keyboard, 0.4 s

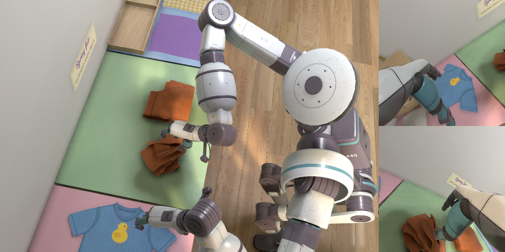R 22 1456 813, -27 95 14, -83 -30 47, 37, tips 21 19 153, 22 99 155, 8 55 93. L -4 1366 442, 0 100 0, 98 0 -19, 119, tips 21 14 152, 30 -130 154, 6 -130 154. Base. Camera 2389, 5 85 52, 100 -6 0

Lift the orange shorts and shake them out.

R> d11 f29 s19 i2 e4 j3 x7 thumb 0 3 0 index 0 -7 0
